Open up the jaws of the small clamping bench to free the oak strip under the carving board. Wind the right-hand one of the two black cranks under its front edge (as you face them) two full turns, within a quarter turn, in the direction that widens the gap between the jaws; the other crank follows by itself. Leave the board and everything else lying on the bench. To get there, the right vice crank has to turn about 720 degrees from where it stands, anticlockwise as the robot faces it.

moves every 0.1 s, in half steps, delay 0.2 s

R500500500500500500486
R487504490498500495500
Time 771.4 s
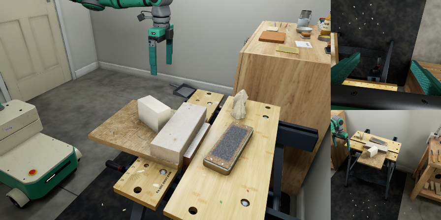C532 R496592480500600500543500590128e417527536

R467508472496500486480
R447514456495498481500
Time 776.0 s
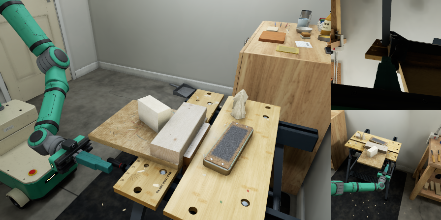C532 R464621367590498457543500590000e380586486

R528502552
R528506552499498497500
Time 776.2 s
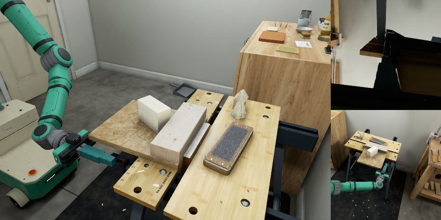C532 R466620372590498456544500590000e380586491

R529518551
R517542535
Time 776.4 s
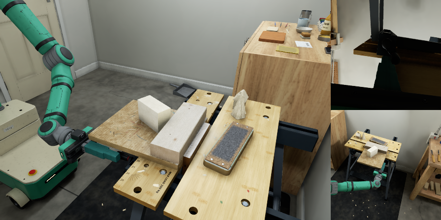C532 R468621376590498456544501590000e380586495

R509554521
R502558508502500501500
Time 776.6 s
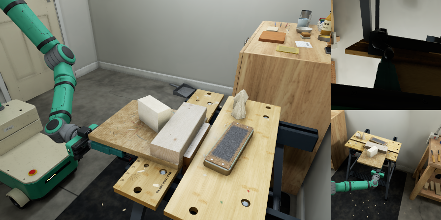C532 R471623381590497457543500590000e380587497

R495558493
R488556480
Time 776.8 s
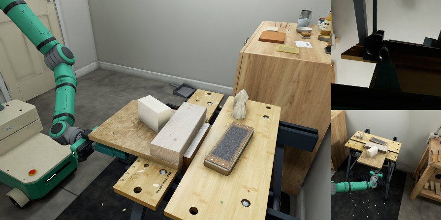C532 R471629383590496457543500590000e379587494

R481546464
R479532456501500503500
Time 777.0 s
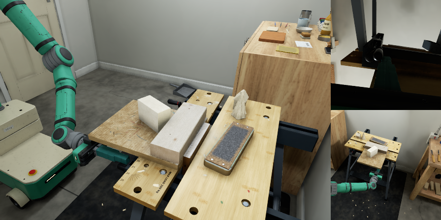C532 R471635382590497457543500590000e378587489

R474518449
R472504448
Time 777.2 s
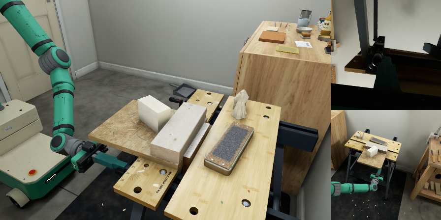C532 R469639378590497457543500590000e377586482

R472488448
R475474451
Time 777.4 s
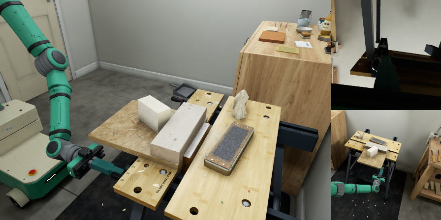C532 R467640373590497457543500590000e376586477

R483458461500500500500e509492492
R488450473
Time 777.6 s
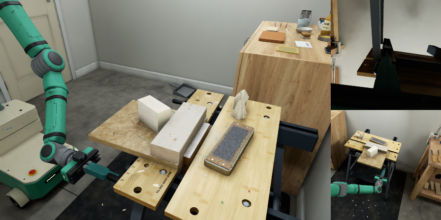C532 R464639368590498457543500590000e376585474

R495442488
R502440501
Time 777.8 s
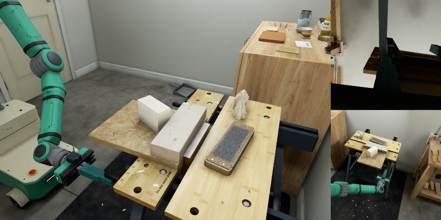C532 R462634364590498457543500590000e377585475

R503442511499502497500
R516452529
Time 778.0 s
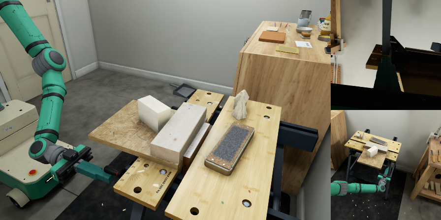C532 R462626363590498457543500590000e378585479

R524470543
R529486551e509502549
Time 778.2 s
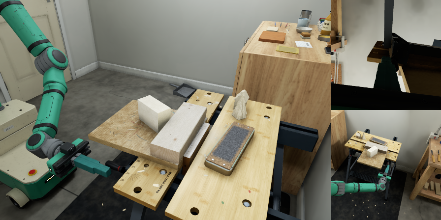C532 R462623365590498457543500590000e379586484

R531498554
R531506554
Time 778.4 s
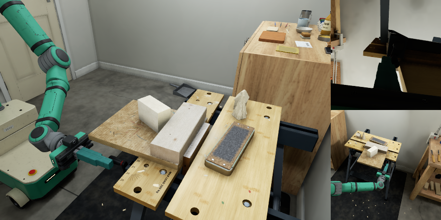C532 R465619371590497456544500590000e379586489

R529514551
R525528546
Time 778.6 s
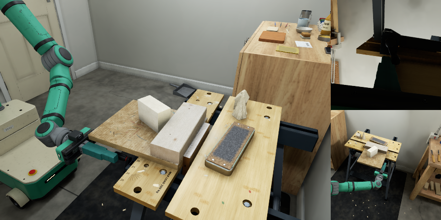C532 R467620374590497456544500590000e380586494

R513544530
R508552518
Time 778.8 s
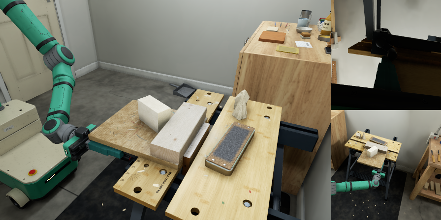C532 R470621380590497457543500590000e379587497

R500558504
R495558493
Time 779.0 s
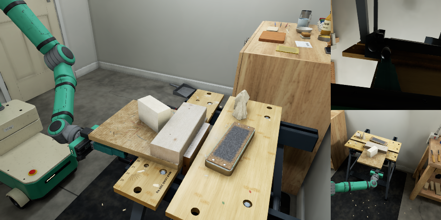C532 R471628383590496457544500590000e379587496

R489554478
R483544465502500504500
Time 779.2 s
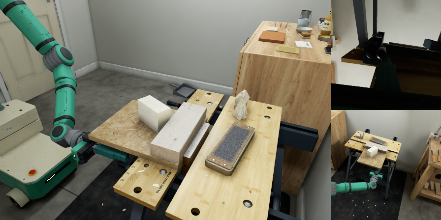C532 R471632383590496457543500590000e378587491

R477530455
R474518449
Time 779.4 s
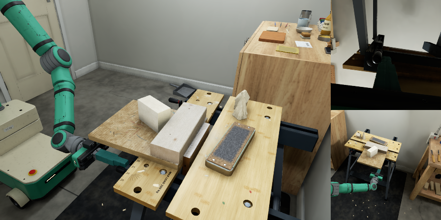C532 R470637380590496457543500590000e378587485

R473502446
R472488448
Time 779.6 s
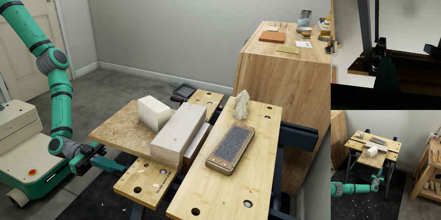C532 R468640375590497457543500590000e377586479

R475472454500500500500
R482458462e508492493
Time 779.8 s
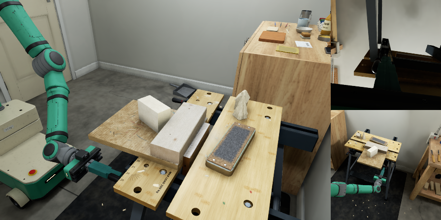C532 R465640370590498457543500590000e376586475

R490448474
R493442484
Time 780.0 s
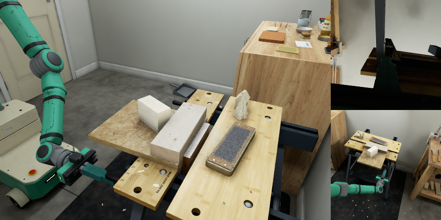C532 R463635365591498458542500591000e376585474

R498450496
R500460500499502497500
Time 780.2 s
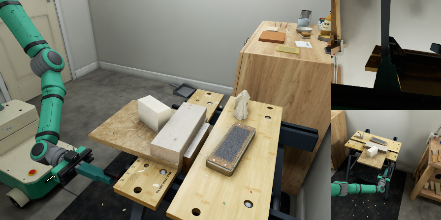C532 R462631364591498458542500591000e377585477

R504480505
R502494504
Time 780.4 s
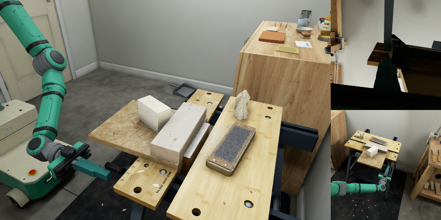C532 R462626363590498457543500590000e378585479

R502498504
hold
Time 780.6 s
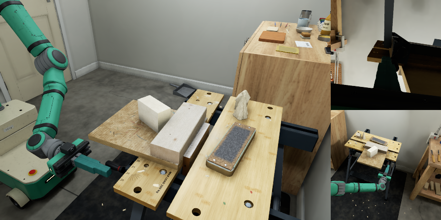C532 R462624363590497457543500590000e378585480

R500500504
R481504512
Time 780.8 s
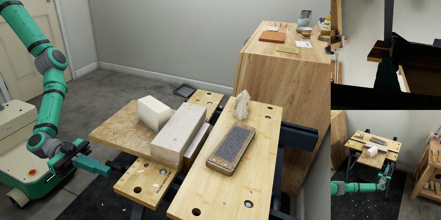C532 R462624363590497457543500590000e378585480

R454508520
R430506530e465530545
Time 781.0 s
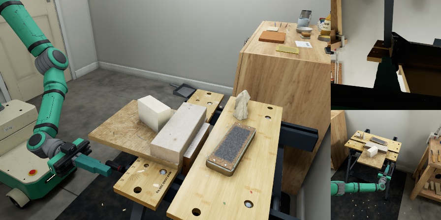C532 R462624364590497457543500590000e377586481

R419502542500498500540e459534557
R410502546500500500540
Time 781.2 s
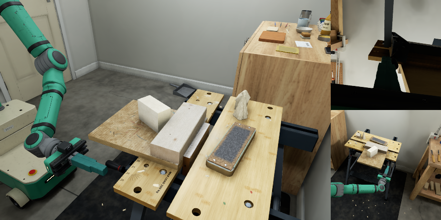C532 R455625366590497457543500590000e373589486

R406500544498500499540
R417498538499500497540
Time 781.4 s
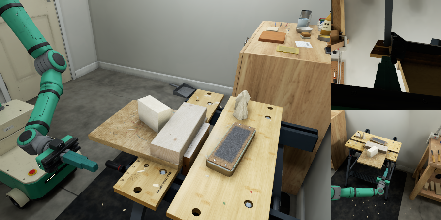C532 R446626371590498457543500590024e368593493

R432498531501500498540
R462498518500498500540
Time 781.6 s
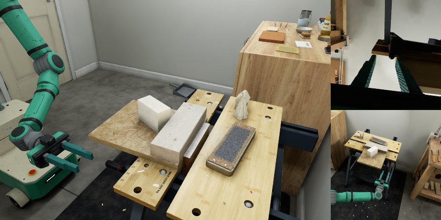C532 R434626376590497456544500590077e362597499

R487500507498498499539
R498502499
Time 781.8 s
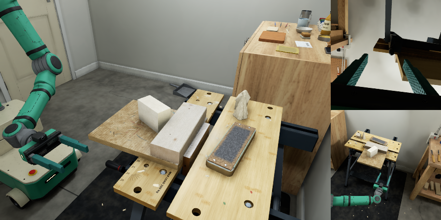C532 R430625379590498457543500590104e359598502

hold
hold
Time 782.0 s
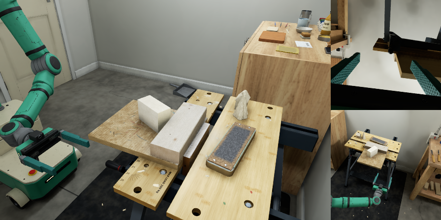C532 R430626379590497457543500590128e359598501

hold
hold
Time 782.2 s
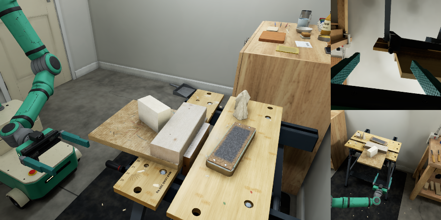C532 R429626379590497457543500590128e359598501

hold
hold
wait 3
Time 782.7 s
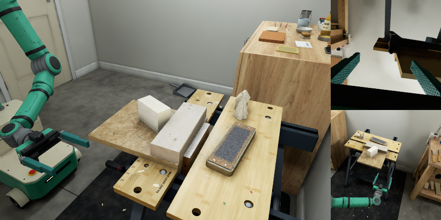C532 R429626379590497457543500590128e359598501

hold
hold
R500500500
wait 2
